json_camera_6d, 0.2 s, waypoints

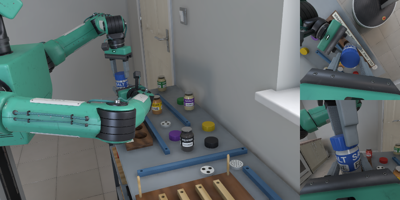R -127 -55 1311, -49 -29 82, 87 -26 43, 53. L -125 -110 1271, 10 92 39, -84 -14 53, 53. Base. Camera 639, -9 -92 -38
{"right": {"position": [-0.127, -0.055, 1.311], "rotation": [-0.087, -0.922, -0.377, 0.866, -0.257, 0.429], "gripper": 0.053}, "left": {"position": [-0.125, -0.110, 1.271], "rotation": [-0.538, 0.376, -0.754, -0.837, -0.136, 0.530], "gripper": 0.053}, "base": [0.000, 0.000, 0.000]}

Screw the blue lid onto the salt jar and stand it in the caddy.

{"right": {"position": [-0.127, -0.055, 1.310], "rotation": [-0.087, -0.922, -0.378, 0.866, -0.257, 0.429], "gripper": 0.050}, "left": {"position": [-0.124, -0.111, 1.270], "rotation": [-0.974, 0.164, -0.157, -0.207, -0.362, 0.909], "gripper": 0.043}, "base": [0.000, 0.000, 0.000]}
